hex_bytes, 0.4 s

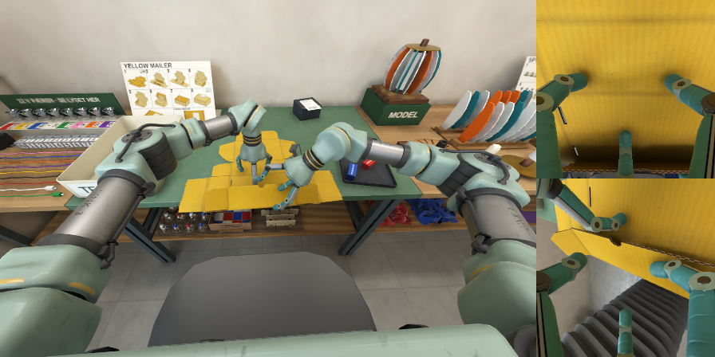R 19 445 360, -63 78 -1, 73 58 -35, 88, tips 0 -58 147, 34 21 145, -50 29 147. L -53 493 482, -1 100 -1, 82 1 57, 100, tips 0 59 146, 51 -28 147, -49 -28 146. Base. Camera 1330, 0 73 68, 100 0 0

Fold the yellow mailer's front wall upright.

7077F26E18F67A15F584F8008D480053D6858AD8A17A880081080D80F8008008004F68007F47FD7F37F28007FF7F27FF800800800
